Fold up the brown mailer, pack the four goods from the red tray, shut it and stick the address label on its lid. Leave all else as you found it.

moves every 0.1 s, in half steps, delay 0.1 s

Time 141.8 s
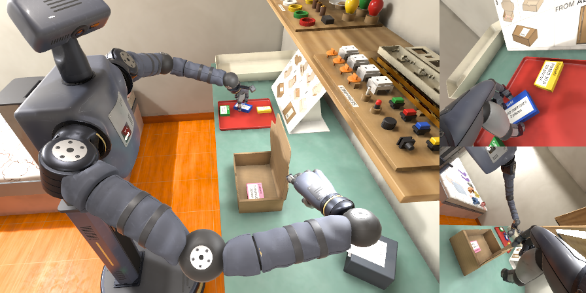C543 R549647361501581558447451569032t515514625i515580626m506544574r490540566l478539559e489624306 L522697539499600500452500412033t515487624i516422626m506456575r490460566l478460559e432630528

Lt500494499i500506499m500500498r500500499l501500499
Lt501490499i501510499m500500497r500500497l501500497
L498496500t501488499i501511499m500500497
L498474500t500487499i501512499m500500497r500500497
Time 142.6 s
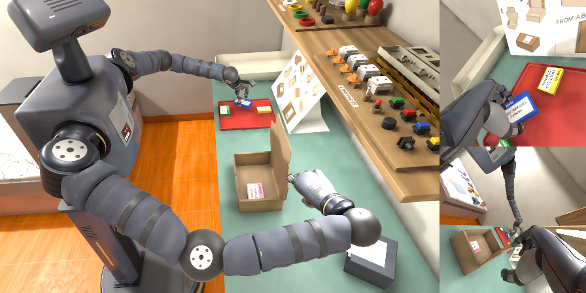C543 R549647361501581558447451569032t515514625i515580626m506544574r490540566l478539559e489624306 L522688537500600500451500413030t515485624i515424626m506456569r490460561l479460555e431627530

L494436436500516500500m500500497r500499497l500499498
L493450426500520500500e502484504
L493466416498524500500m500500497r500499498l500499498e504490502
L493484404498526502500e512504496
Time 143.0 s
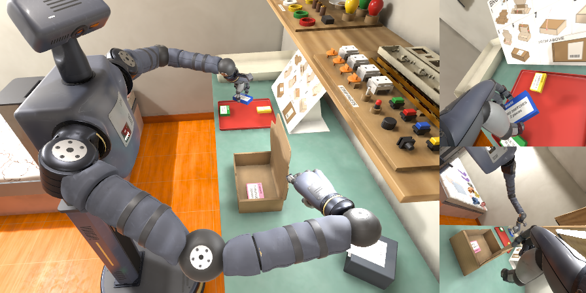C543 R549647361501581558447451569032t515514625i515580626m506544574r490540566l478539559e489624306 L521674524500600501440501420030t515485624i515424626m506456566r490459558l478459553e430622532

L492494398500526502500
L490500394500526500500m500499498r500499499l500500499
L490500394500528500500
L490500394498528500500
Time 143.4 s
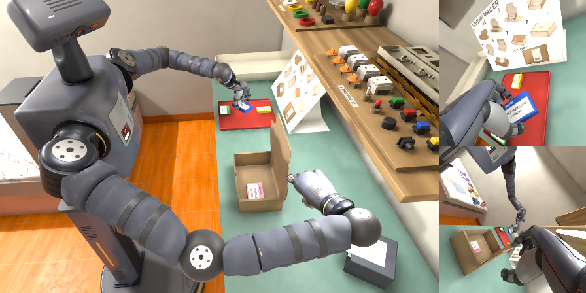C543 R549647361501581558447451569032t515514625i515580626m506544574r490540566l478539559e489624306 L519672502500600501426500433030t515485624i515424626m506456564r490459557l478458552e433625530

L490500394498526500500r499499499
L490500394500526500500
L492500394500528500500e543526470
L492500394500528500500
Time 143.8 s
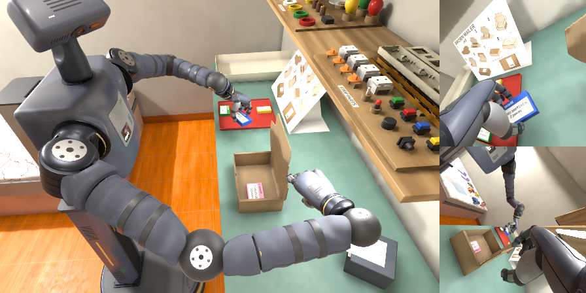C543 R549647361501581558447451569032t515514625i515580626m506544574r490540566l478539559e489624306 L517672479500600501414500450031t515485624i515424626m506455563r490457556l478459551e440632525

L490500396500528500500
L490500394498528502500
L490500394498526500500
L494500396500526500500
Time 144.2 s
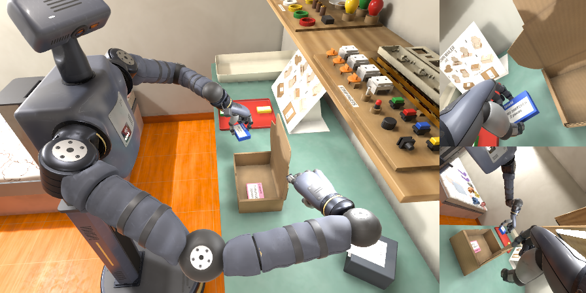C543 R549647361501581558447451569032t515514625i515580626m506544574r490540566l478539559e489624306 L515672455500600501405500469031t515485624i515424626m506455563r490457556l478458551e450639516

L500502396500526500500e552520442
L506506400500520500500e552516436
L515508405498512500500e549518428
L521508409498506500500e547518422
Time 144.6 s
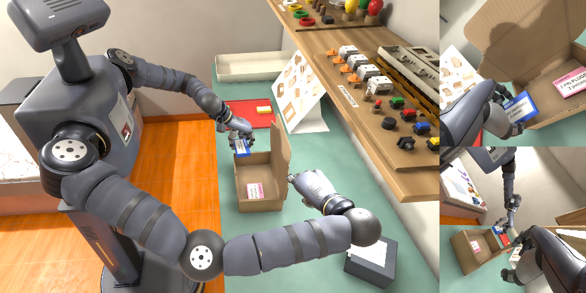C543 R549647361501581558447451569032t515514625i515580626m506544574r490540566l478539559e489623306 L516673433500600501401500487031t515485624i515424626m506455563r490457556l478458551e462644503

L525510411500504500500e545514420
L527510411500506500500e539508419
L529510409e535504421
L529510409498504498500
